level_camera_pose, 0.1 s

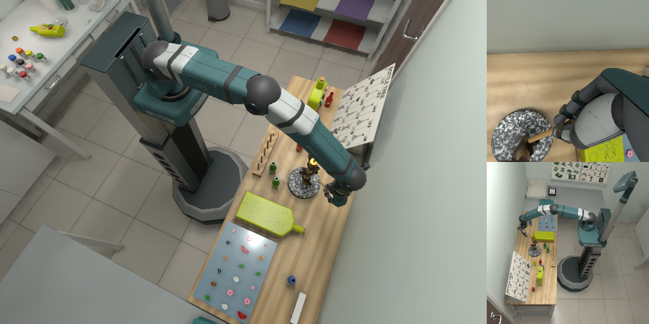R 270 950 299, -21 78 59, 22 63 -75, 0, tips 15 39 124, 21 51 125, 4 52 126. Base. Camera 1163, -5 91 40, 100 6 0
R567738325479578559522563425000t500500500i500500500m500500500 B500500500

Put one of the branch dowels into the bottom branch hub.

R563744321480572566505568427000t500504499i500498499m500497499
